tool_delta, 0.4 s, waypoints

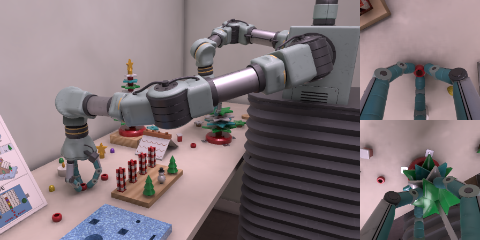R 128 330 1165, 17 99 2, 98 -17 5, 33, tips 0 -2 144, 32 16 146, -33 16 146. L -274 438 764, 0 100 1, -31 1 -95, 17, tips 0 17 146, 16 -9 146, -13 -7 146. Base. Camera 455, 0 30 95, 100 -1 0

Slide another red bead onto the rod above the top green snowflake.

R501501499500500500486t500501500i495499499m505499499 L501499490500500500485t500493497i490505495m510505495 B500500500
